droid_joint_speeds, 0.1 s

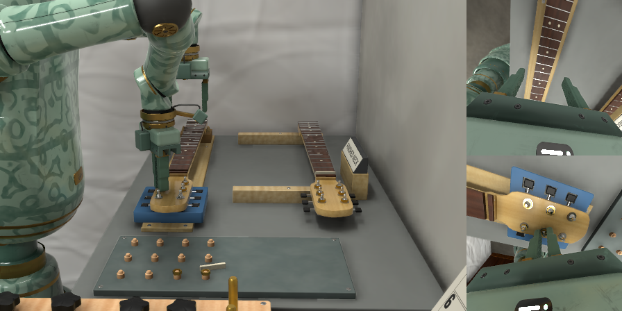R joints 113 5 -121 118 -107 67 -119, 321 -7 54, 0 0 -100, 48 -88 0, 12. L joints 80 76 -71 134 127 -116 6, 343 314 141, 0 0 -100, 100 0 0, 75. Torso joints 340. Base. Camera 502 -1183 469, -3 96 -29, 100 3 -1

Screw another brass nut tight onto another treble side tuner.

[-0.17, 0.13, 0.15, 0.03, -0.22, 0.22, 1.92, 1.00, 0.00, -0.01, 0.00, 0.00, 0.00, -0.01, 0.01, 0.32, 0.000, 0.000, 0.000, 0.00]
